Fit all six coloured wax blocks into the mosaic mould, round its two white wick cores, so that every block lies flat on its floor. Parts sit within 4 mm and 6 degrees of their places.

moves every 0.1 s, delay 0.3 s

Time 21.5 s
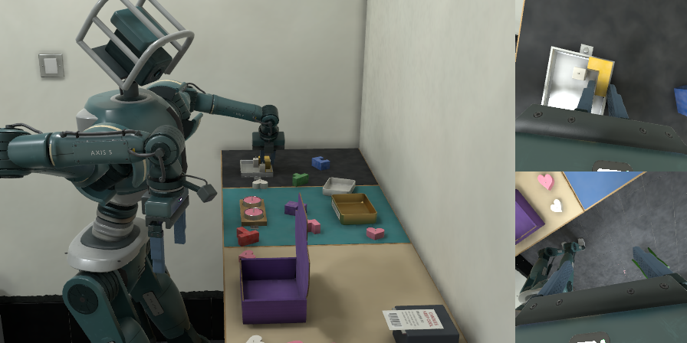C521 R466659559501600500480500402110e392613571 L512725867498591541600499507024e443656825

L500488501
L501475500500500500503
L503461496499503501500
L508456489496508503510
L521466472490519507500e515493501
L534482456484531510510e530489501
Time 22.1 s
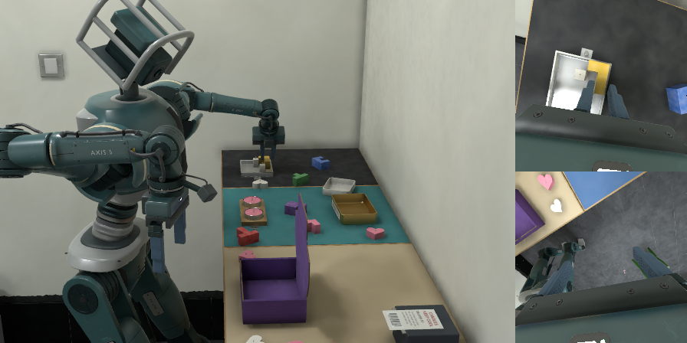C521 R466659559501600500480500402110e392613571 L513719867499591541600499507027e442655825

L542497447480539510500
L541507446480540508508
L536516452482536505500
L529523460486530502500
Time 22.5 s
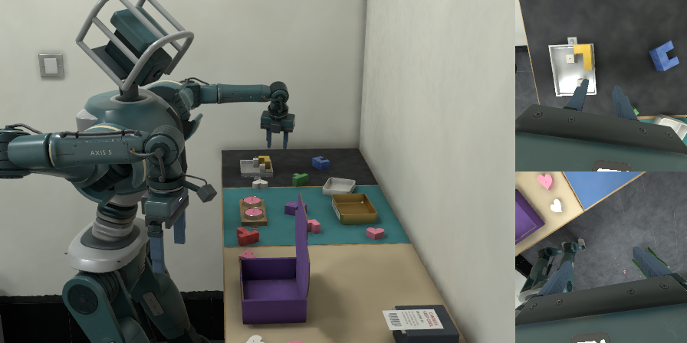C521 R466659559501600500480500402110e392613571 L523707853500597525596507473045e447653826

L518525475491519501500
L508522489495509500500
L502513497
L500505500
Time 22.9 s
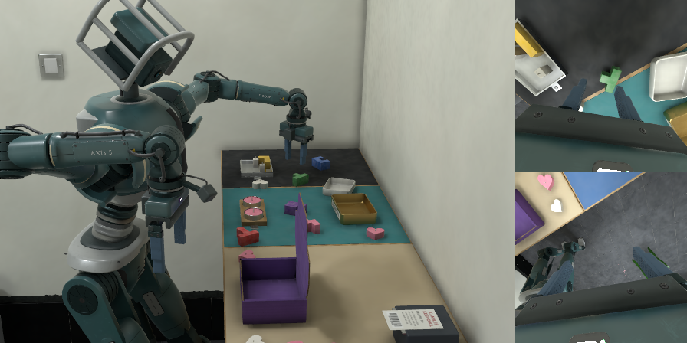C521 R466659559501600500480500402110e392613571 L537714835500600502572502431052e462646824

hold
hold
L502506500
L504511500501500500500
L504514500
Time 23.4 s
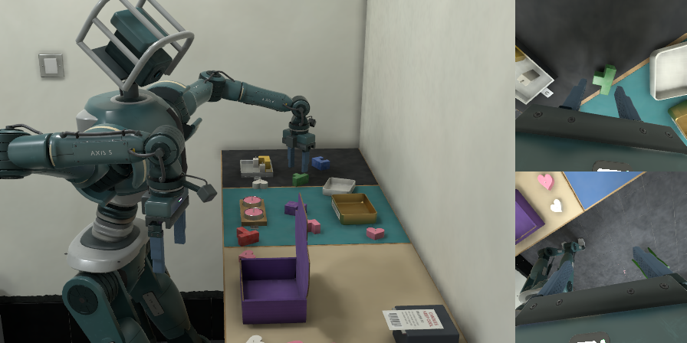C521 R466659559501600500480500402110e392613571 L538719833500600499569500428052e466645823

L502514501
L500513501
L499511500
L500507500
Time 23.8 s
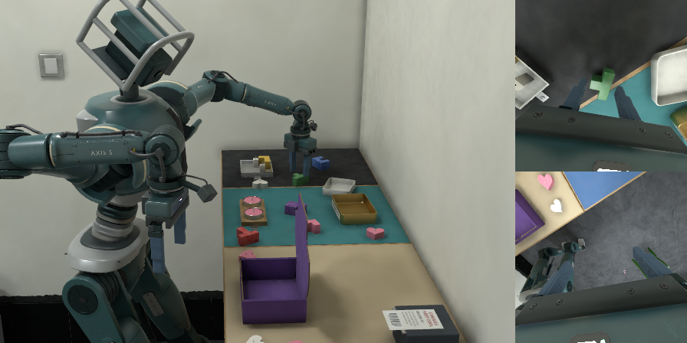C521 R466659559501600500480500402110e392613571 L539723833500600500569500428052e468644822

hold
L500500500
L499500500500500500460
L500500500500500500460
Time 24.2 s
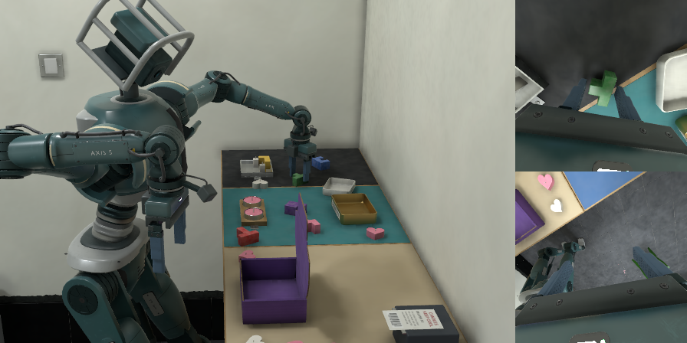C521 R466659559501600500480500402110e392613571 L539727833500600500569500428052e470644821

L500500500500500500460
L500500500500500500461
hold
hold
